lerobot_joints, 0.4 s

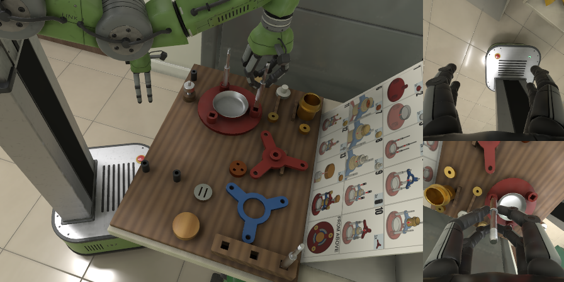R joints -5 -9 62 57 123 144 -55, 507 -161 999, -1 0 -100, -100 -5 1, 9, tips 19 -12 146, 18 13 145, -18 6 143, -18 -5 143. L joints -16 -34 11 88 158 77 -95, 208 161 695, 0 0 -100, 0 -100 0, 126, tips 18 74 147, 18 -74 147, -18 -74 147, -18 74 147. Torso joints 831. Base. Camera 265 -697 1526, 14 57 -81, 98 -16 6
{"right_j1.pos": -4.9, "right_j2.pos": -8.9, "right_j3.pos": 62.3, "right_j4.pos": 56.8, "right_j5.pos": 123.1, "right_j6.pos": 143.8, "right_j7.pos": -54.9, "right_grip.pos": 7, "right_thumb_x.pos": 18.7, "right_thumb_y.pos": -11.7, "right_thumb_z.pos": 146.0, "right_index_x.pos": 18.4, "right_index_y.pos": 13.4, "right_index_z.pos": 145.5, "right_middle_x.pos": -18.4, "right_middle_y.pos": 6.3, "right_middle_z.pos": 143.4, "right_ring_x.pos": -18.4, "right_ring_y.pos": -4.7, "right_ring_z.pos": 143.2, "left_j1.pos": -16.2, "left_j2.pos": -34.5, "left_j3.pos": 11.2, "left_j4.pos": 88.1, "left_j5.pos": 158.5, "left_j6.pos": 76.5, "left_j7.pos": -95.3, "left_grip.pos": 100, "left_thumb_x.pos": 18.4, "left_thumb_y.pos": 74.0, "left_thumb_z.pos": 146.6, "left_index_x.pos": 18.4, "left_index_y.pos": -74.1, "left_index_z.pos": 146.5, "left_middle_x.pos": -18.4, "left_middle_y.pos": -74.0, "left_middle_z.pos": 146.6, "left_ring_x.pos": -18.4, "left_ring_y.pos": 74.1, "left_ring_z.pos": 146.5, "t1.pos": 830.8, "forward.pos": 0.0, "left.pos": 0.0, "turn_left.pos": 0.0}

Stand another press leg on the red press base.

{"right_j1.pos": -5.4, "right_j2.pos": -8.5, "right_j3.pos": 61.2, "right_j4.pos": 57.4, "right_j5.pos": 124.0, "right_j6.pos": 143.0, "right_j7.pos": -53.7, "right_grip.pos": 0, "right_thumb_x.pos": 18.7, "right_thumb_y.pos": 2.1, "right_thumb_z.pos": 139.8, "right_index_x.pos": 18.4, "right_index_y.pos": -6.8, "right_index_z.pos": 136.4, "right_middle_x.pos": -18.4, "right_middle_y.pos": -6.9, "right_middle_z.pos": 137.1, "right_ring_x.pos": -18.4, "right_ring_y.pos": 8.4, "right_ring_z.pos": 136.6, "left_j1.pos": -16.1, "left_j2.pos": -34.4, "left_j3.pos": 11.2, "left_j4.pos": 88.0, "left_j5.pos": 158.5, "left_j6.pos": 76.5, "left_j7.pos": -95.5, "left_grip.pos": 100, "left_thumb_x.pos": 18.4, "left_thumb_y.pos": 74.0, "left_thumb_z.pos": 146.6, "left_index_x.pos": 18.4, "left_index_y.pos": -74.1, "left_index_z.pos": 146.5, "left_middle_x.pos": -18.4, "left_middle_y.pos": -74.1, "left_middle_z.pos": 146.5, "left_ring_x.pos": -18.4, "left_ring_y.pos": 74.1, "left_ring_z.pos": 146.5, "t1.pos": 830.9, "forward.pos": 0.0, "left.pos": 0.0, "turn_left.pos": 0.0}
